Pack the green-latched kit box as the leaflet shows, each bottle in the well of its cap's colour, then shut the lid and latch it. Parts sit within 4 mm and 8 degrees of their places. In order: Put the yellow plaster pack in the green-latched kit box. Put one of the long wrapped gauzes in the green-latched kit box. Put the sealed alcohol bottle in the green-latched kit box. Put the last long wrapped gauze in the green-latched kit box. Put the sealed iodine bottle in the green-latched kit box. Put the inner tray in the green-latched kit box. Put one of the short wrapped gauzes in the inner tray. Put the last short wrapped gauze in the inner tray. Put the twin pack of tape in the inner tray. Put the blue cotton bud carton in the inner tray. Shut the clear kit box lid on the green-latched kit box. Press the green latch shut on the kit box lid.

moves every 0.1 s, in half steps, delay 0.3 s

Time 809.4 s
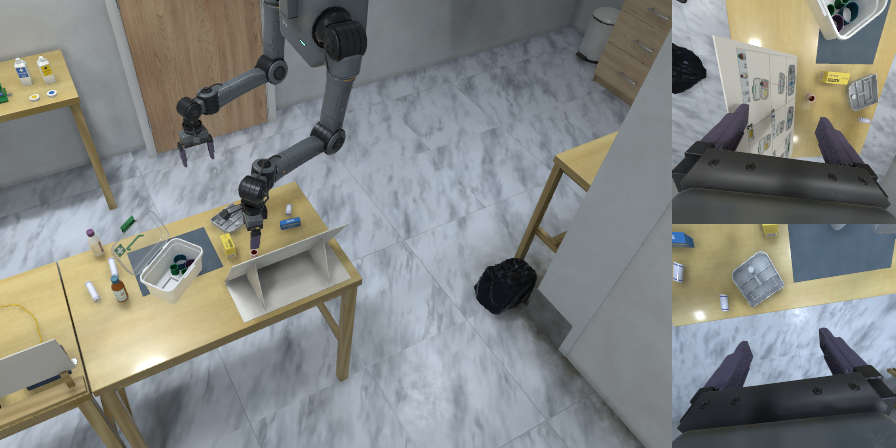C548 R384851648502599488414496450094e450793715 L442842550489599505469492595094e503794618

hold
L494490498
L484476497498500502500
L470454492496498508500
L459434488493496512500
L451414483491494516500
L445400479489494519500
L443394477487492523500
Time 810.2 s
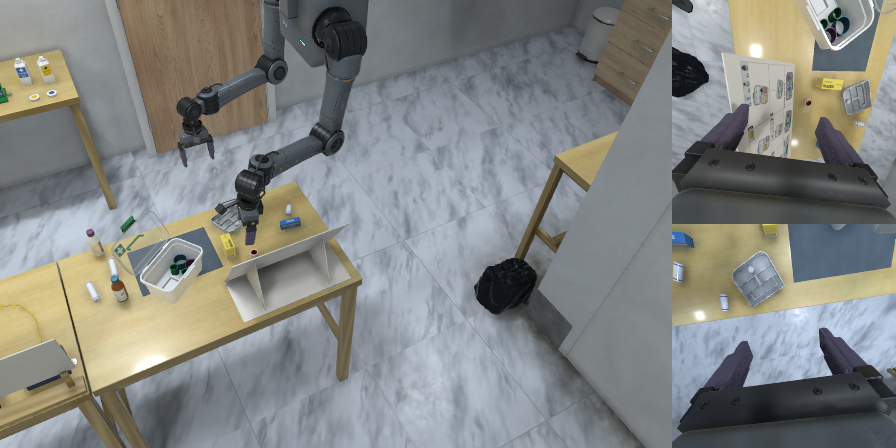C548 R384851648502599488414496450094e450793715 L436833549484599502468493595094e501794615

L445392475487492525500
L449388473485492527500
L453388472485490527500
L459386470485490529500
L468384466483490529500e456484492
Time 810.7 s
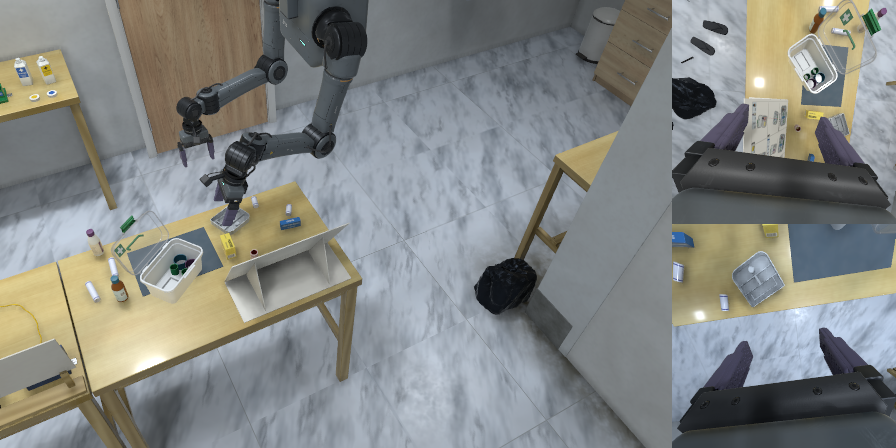C548 R384851648502599488414496450094e450793715 L421803542463592487463497593094e493792609

L476382465483490529500e456482490
L482380461483490529500e455480484
L494382458485490527500
L504384456485492527500
L512384455485492525500
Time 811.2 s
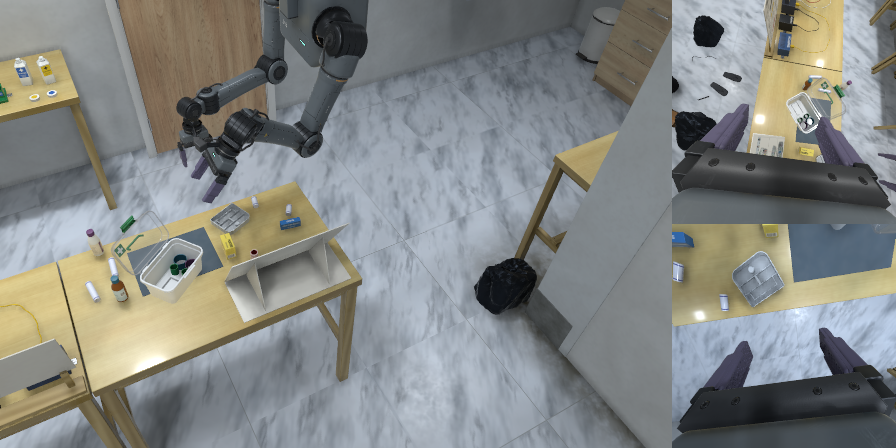C548 R384851648502599488414496450094e450793715 L413770533441575469454500589094e482787605

L516386455487492523500
L514390457489494519500
L508402464491494516500
L505422474494496510500
L503446482496498506500
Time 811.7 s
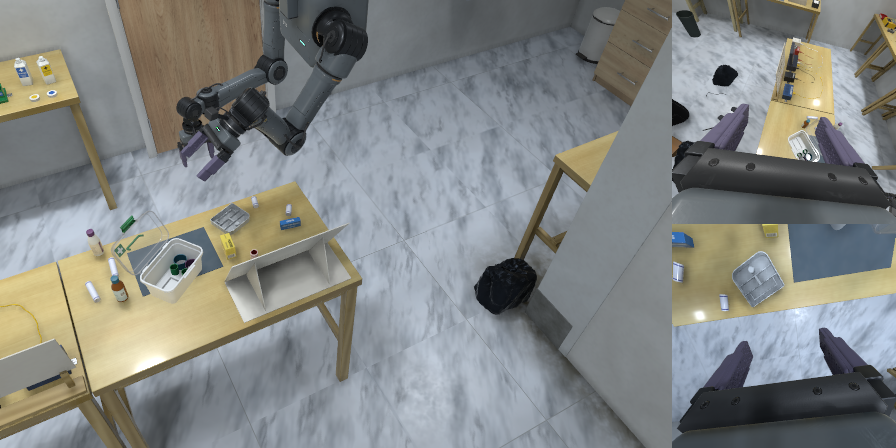C548 R384851648502599488414496450094e450793715 L416738520429555456448500585094e469777596

L503470488
L500490496
hold
hold
hold
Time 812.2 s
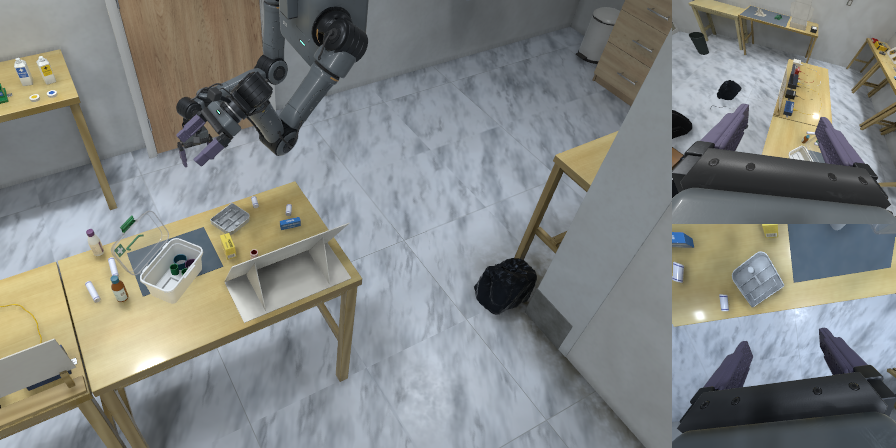C548 R384851648502599488414496450094e450793715 L417725516427550453446500584094e465771589

B500500502
B500498507
B499496514
B498495522
B498494529
B498492535
B498490541
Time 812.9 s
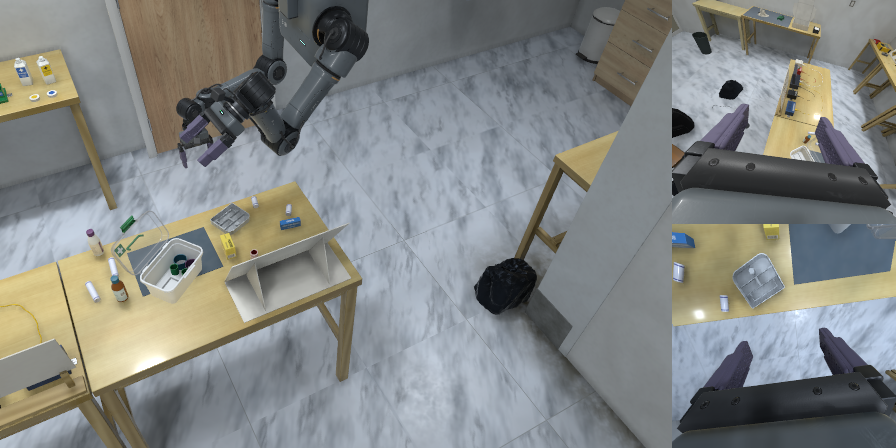C548 R384851645502599488415496447094e448793714 L421725515429550451443500582094e469771589

B498488548
B497487554
B497486559
B497485563
B497484567
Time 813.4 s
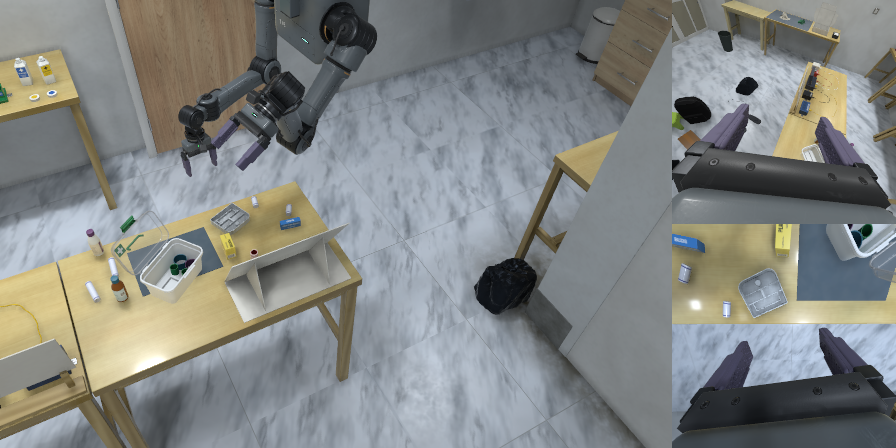C548 R390851634504599489425496434094e442793712 L447725511437550440431500572094e483771592

B496483571
B496482575
B497482578
B497481579
B496481580
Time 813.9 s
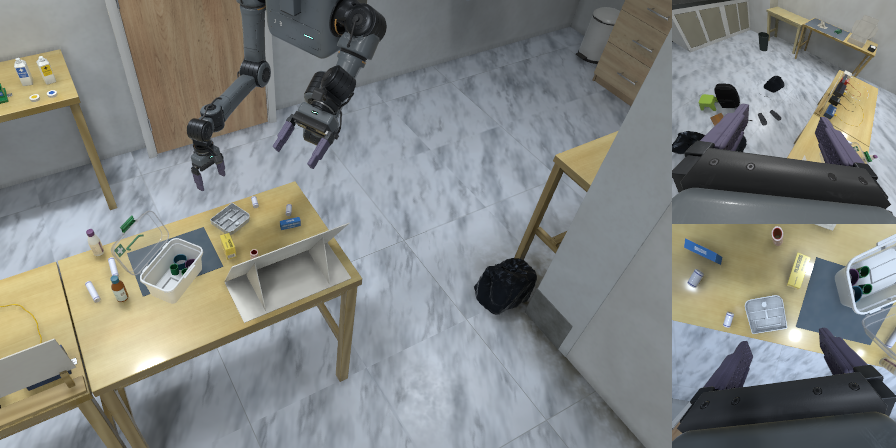C548 R403851617507599490444496417094e432793705 L490725513455550426415500552094e504771601

B496481581
B496480582
B496480582
B496481579
B497482577
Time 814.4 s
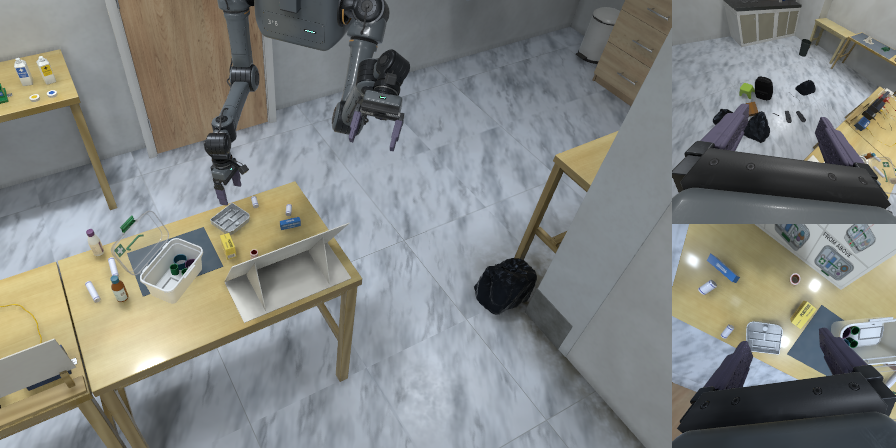C548 R424852602510599493472496404094e424793695 L539725530480550416403500523094e525771618

B497482576
B497483573
B496484569
B496485564
B497485560
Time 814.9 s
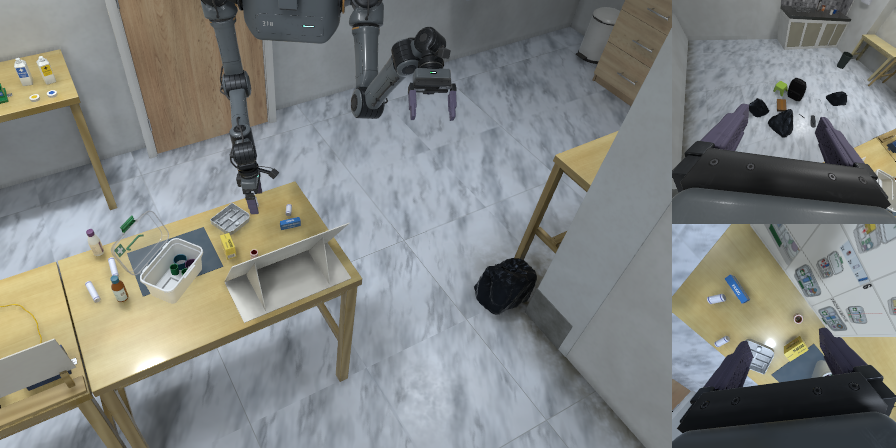C548 R447851594511599496503496400094e419793683 L578725560506550413400500493094e538771640

B498487555
B498488550
B497490544
B497491537
B498493530
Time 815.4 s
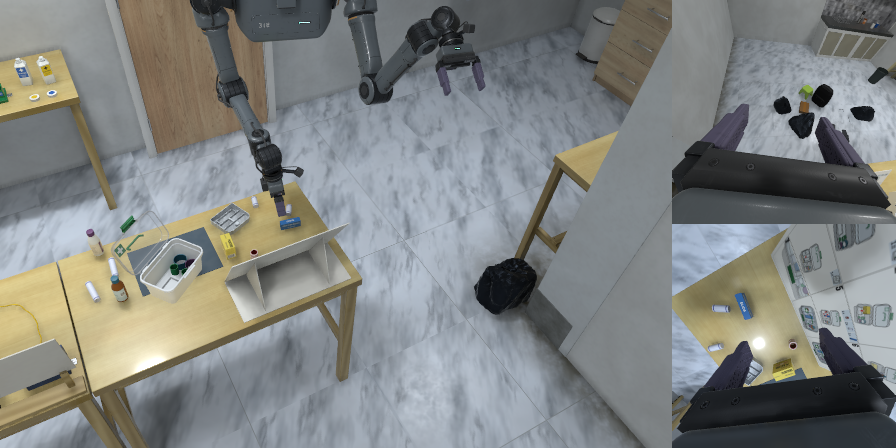C548 R466851593512599499526496403094e418793674 L602725591526550417405500470094e544771659

B499494524
B499496517
B500498510
hold
hold
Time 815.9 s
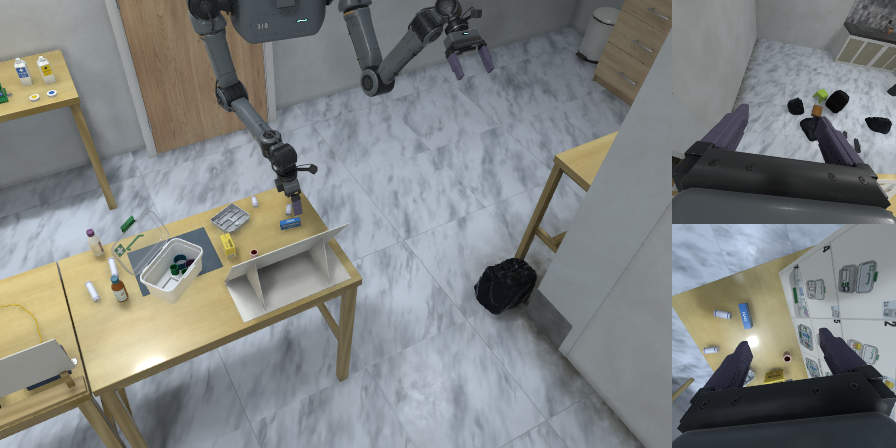C548 R476851595512599500538496407094e419793670 L611725609536550421409500458094e545771668

hold
hold
hold
R500502500 L500502500
R500512500e500512500 L500512500e500512500
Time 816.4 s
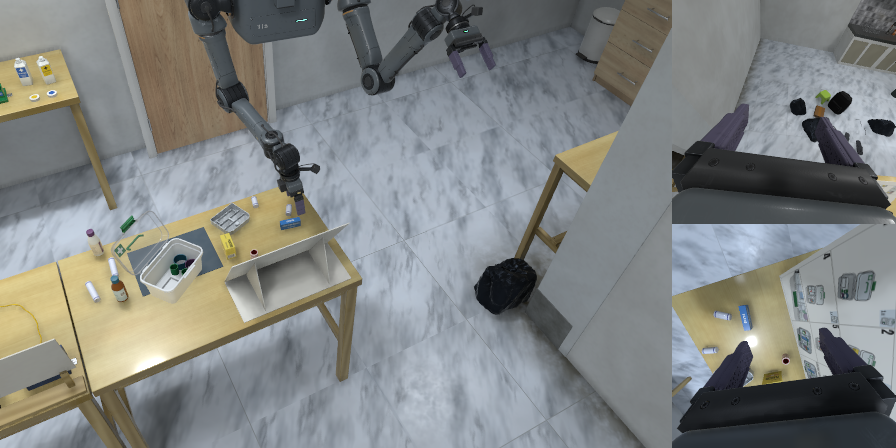C548 R477851595512599501539496408094e419793669 L612725611537550422410500457094e545771668

R500528500e500530500 L500528500e500528500
R500542500e500540500 L500542500e498540500
R500550500e500540500 L500550500e492544502
R500546500e500538500 L500548500e492542502
R500540500e500538500 L500540500e498540500
R500538500e500540500 L500538500e502538500
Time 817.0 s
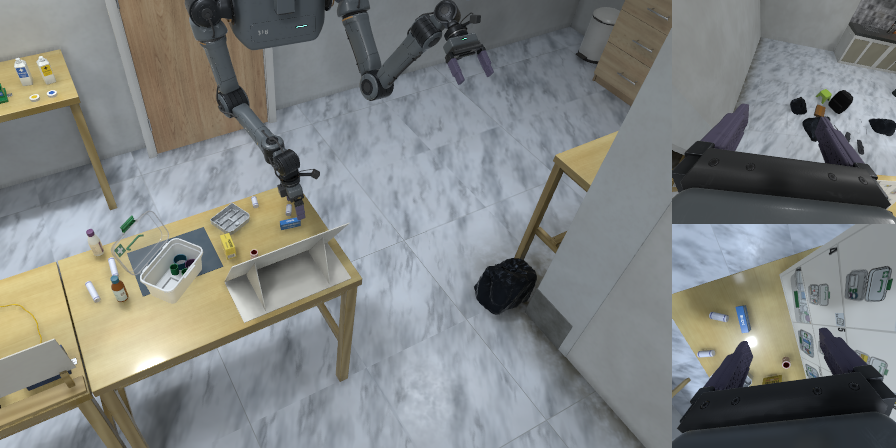C548 R477860595512599501539496408094e419801669 L612734611537550422410500457094e544780669

R500538500e500540500 L500538500e502540500
R500530500e500540500 L500530500e508536498
R500514500e500528500 L500514500e512522499
hold
hold
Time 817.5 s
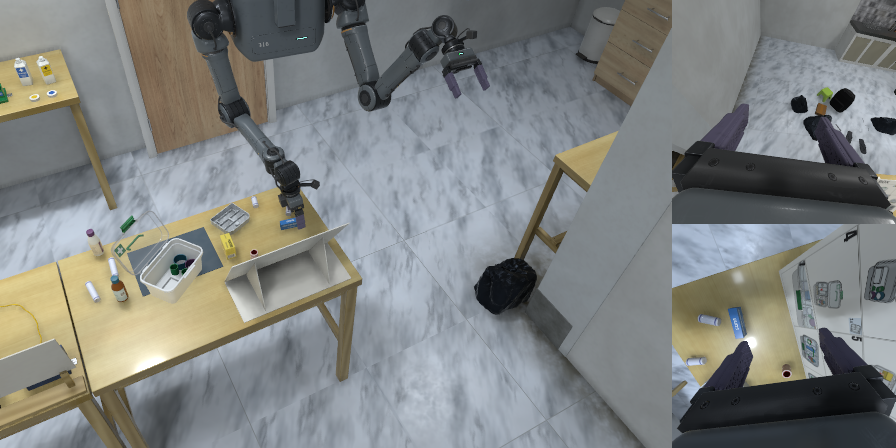C548 R477871595512599501539496408094e419812669 L612744611537550422410500457094e544790669

hold
hold
R492506504498490500462
R484510507494478500500
R475512513490466499500
